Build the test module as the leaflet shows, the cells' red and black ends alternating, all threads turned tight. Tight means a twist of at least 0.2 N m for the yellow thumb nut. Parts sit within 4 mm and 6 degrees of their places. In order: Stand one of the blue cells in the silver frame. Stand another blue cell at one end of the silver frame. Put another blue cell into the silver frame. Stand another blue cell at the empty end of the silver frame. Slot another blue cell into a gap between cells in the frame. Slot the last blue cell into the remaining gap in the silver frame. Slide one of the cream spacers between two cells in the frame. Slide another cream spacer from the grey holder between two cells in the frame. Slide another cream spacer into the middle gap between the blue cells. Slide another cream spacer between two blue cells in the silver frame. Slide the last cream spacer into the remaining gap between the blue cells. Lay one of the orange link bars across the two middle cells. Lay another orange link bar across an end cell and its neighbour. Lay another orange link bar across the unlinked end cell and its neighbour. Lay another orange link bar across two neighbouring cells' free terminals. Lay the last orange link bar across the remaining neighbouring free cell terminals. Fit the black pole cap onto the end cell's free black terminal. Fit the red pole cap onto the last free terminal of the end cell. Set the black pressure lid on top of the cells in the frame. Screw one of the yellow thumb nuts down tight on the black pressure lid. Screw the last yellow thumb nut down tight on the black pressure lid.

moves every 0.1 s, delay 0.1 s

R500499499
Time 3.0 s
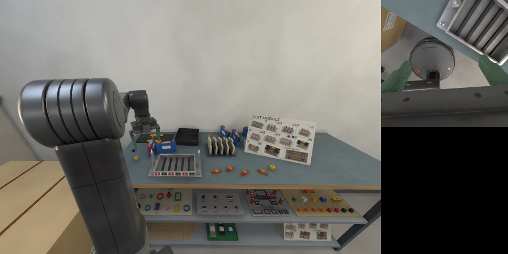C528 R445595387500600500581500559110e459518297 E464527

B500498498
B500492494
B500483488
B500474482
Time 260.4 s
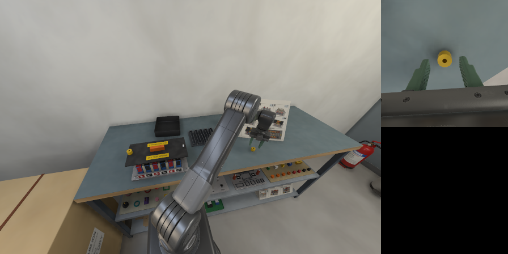C539 R609661402499600500589501454048e545557352 E489538

hold
R499500499
R498507497500502500500
R497515495500504499500
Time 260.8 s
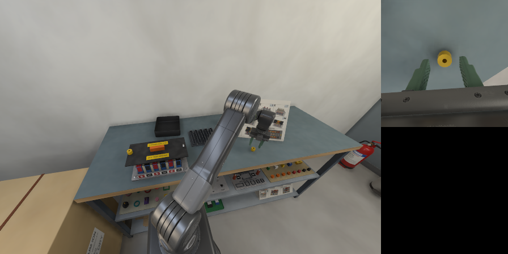C539 R609662402500600500588500453048e546557352 E489538

R498518496500503499500
R499516498
R499510499
hold
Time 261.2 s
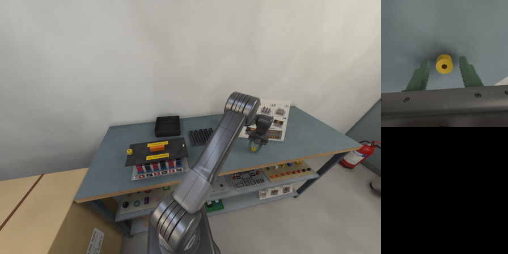C539 R608669401500600500587499451048e546559353 E489538

hold
R499498499500500500472
hold
hold
hold
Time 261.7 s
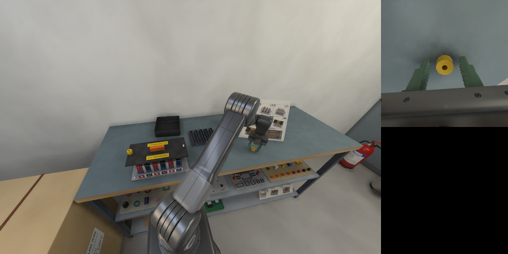C539 R608669401500600500587499451034e546559353 E489538

hold
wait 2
R500499498501500500494
hold
R499499499
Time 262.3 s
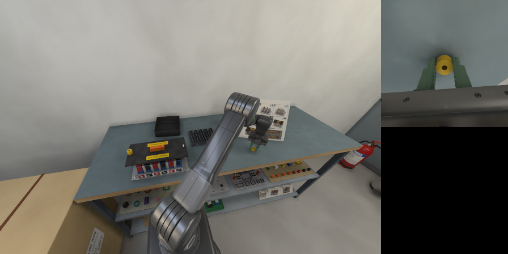C539 R608669401500600500587500451026e547559353 E489538

hold
hold
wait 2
R498499498
hold
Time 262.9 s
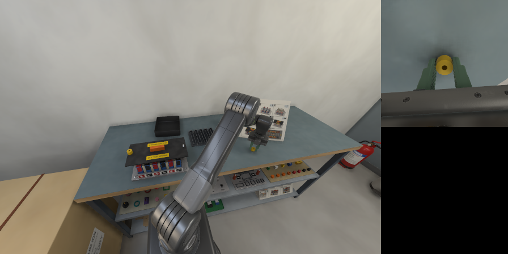C539 R608669401500600500587500451026e546559353 E489538

hold
hold
R498488499
R493477498500497500500
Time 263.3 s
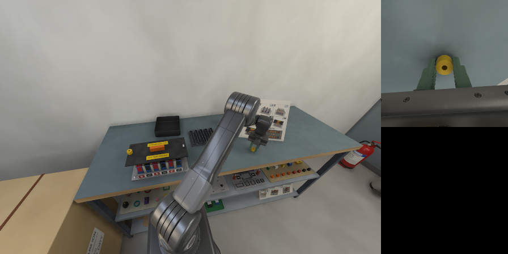C539 R608667401500600500587500451026e546558352 E489538

R477470496500487500500
R461470493499477500500
R449472491499470500500
R444475489500467500500
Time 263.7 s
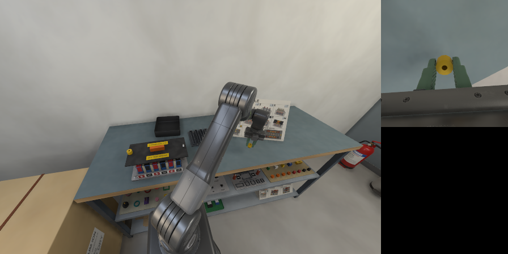C539 R593655398501600500598499480026e535544347 E489538

R442477489500465500500
R441478489500464500500
R441479489499464500500
R441480489499464500500
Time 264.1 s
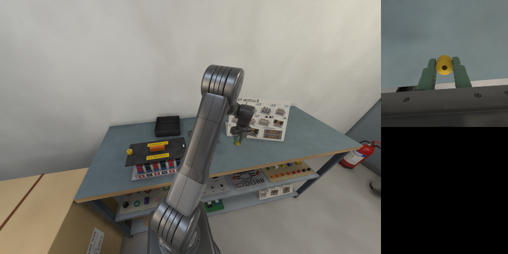C539 R568646394501600500594499533026e518530338 E489538

R440481489499464501500
R440481489500464501500
R440481490500464501500
R440482490500464500500
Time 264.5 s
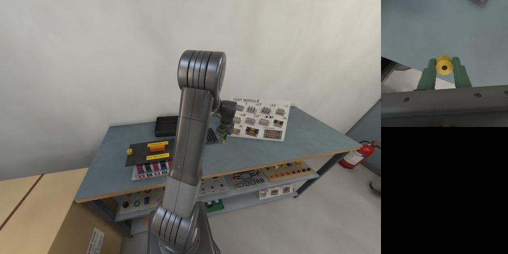C539 R542638389501600500563499577026e504521328 E489538

R439483489500464500500
R439483489500464501500
R440483489499464501500
R440484490499464500500
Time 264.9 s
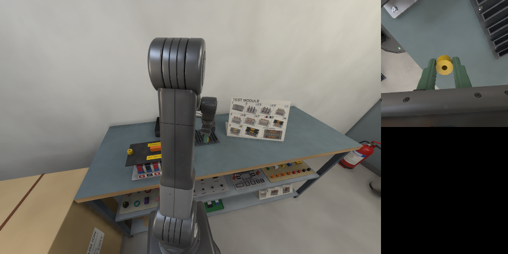C539 R516631385501600500513500599026e492515315 E489538

R440484490500464500500
R444485491500466501500
R456488492499474501500
R470492495499482501500
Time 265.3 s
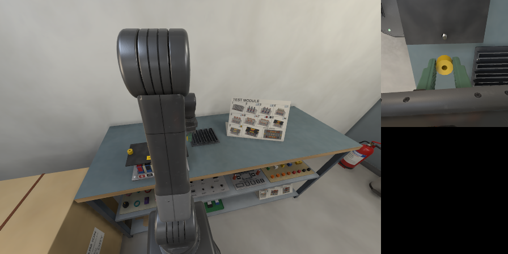C539 R493625381501600500465501594026e487513305 E489538

R485496498500491501500
hold
hold
hold
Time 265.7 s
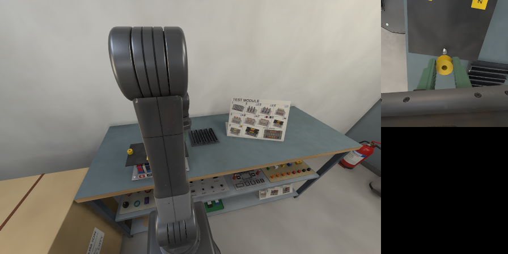C539 R490624380500600500458500591026e486513304 E489538

hold
hold
R500500500
hold
R500500500
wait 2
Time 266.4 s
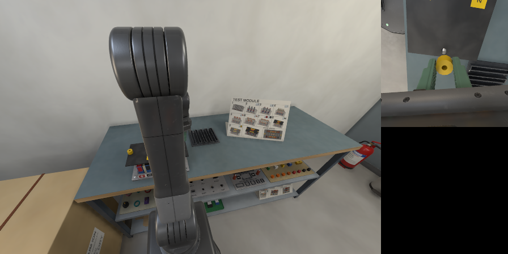C539 R490624380500600500458500591026e486513304 E489538

R500508499
R501516499
R500518499
R500516499
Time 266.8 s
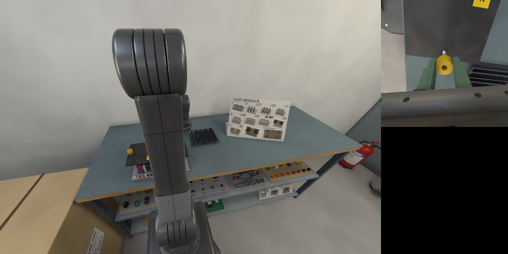C539 R490629380500600500458500591026e485514307 E489538

R500512499
R500508500
R500504499
hold
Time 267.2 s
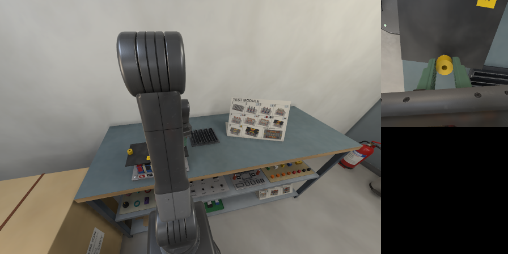C539 R490634380500600500458500591026e485514310 E489538

hold
hold
R500502499
R500504499500503500500
R500503500500522500500
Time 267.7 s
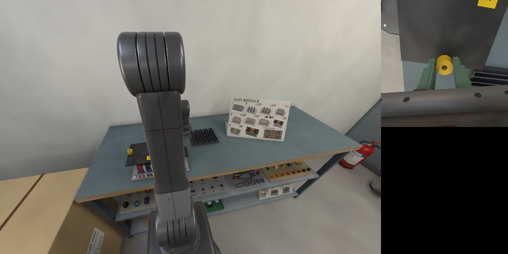C539 R490635380500600500460500592026e485514311 E489538

R500501500500541500500
R500501500500550500500
R500501500500553500500
R500501500500553500500
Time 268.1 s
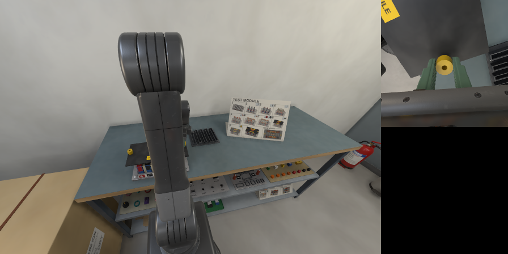C539 R490635380500600500527500596026e485514311 E489538

R500501500501552500500
R500501499501553500500
R500501499500553500500
R500501499500553500500
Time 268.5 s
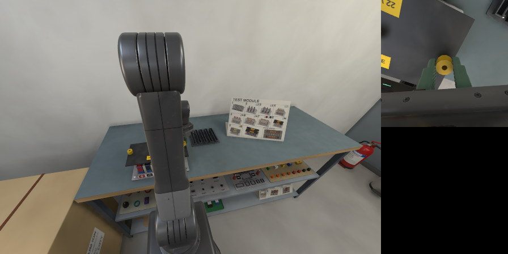C539 R490635380500600500587500549026e485514311 E489538

R500501499501553500500
R500501499501552500500
R500501499500552500500
R500501499500553500500
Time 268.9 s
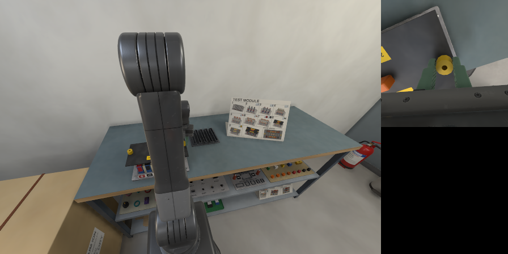C539 R490635380500600500596500473026e485514311 E489538

R500501499501553500500
R500501499500553500500
R500501499500553500500
R500501499501553500500
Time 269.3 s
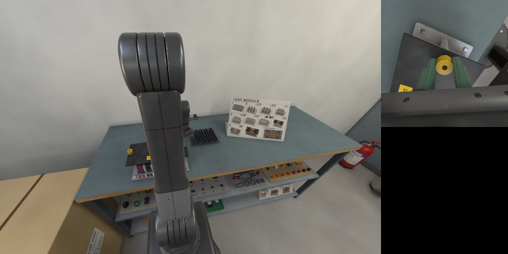C539 R490635380500600500548500412026e485514311 E489538

R500501499501552500500
R500501499501552500500
R500501499501553500500
R500501500501553500500
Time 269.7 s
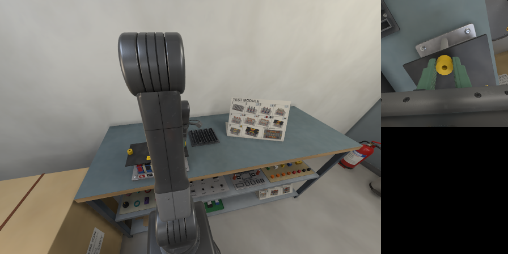C539 R490635380500600500472500404026e485514311 E489538

R500501500501553500510
R500501500501553500507
R500501500501549500500
R500501500501531500500
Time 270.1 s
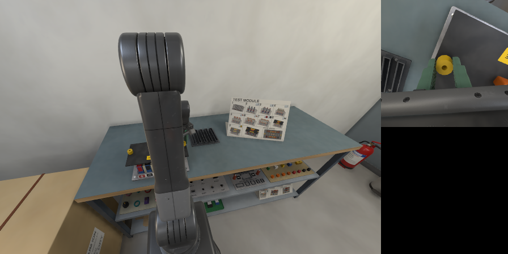C539 R490635380500600500413500450026e485514311 E489538

hold
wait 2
R500499499500500500500
hold
hold
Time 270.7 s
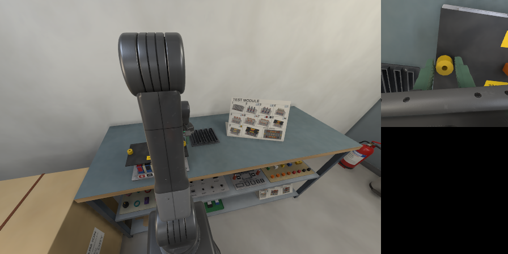C539 R490635380500600500409500459033e485514311 E489538

R500500499500477500500
R500500499500454500500
R500500499500446500500
R500499499500446500500
